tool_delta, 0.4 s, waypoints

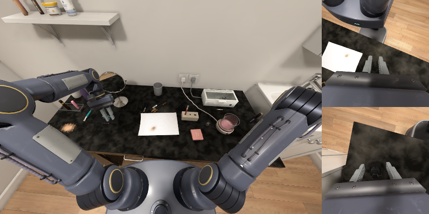R 621 647 247, 6 97 -24, -97 0 -26, 64. L -277 496 312, 25 86 -44, -95 13 -28, 18. Head 0 52. Camera 710, 0 79 62, 100 0 0

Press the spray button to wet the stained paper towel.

R504500512500561500493 L500500499500500500500 E501500
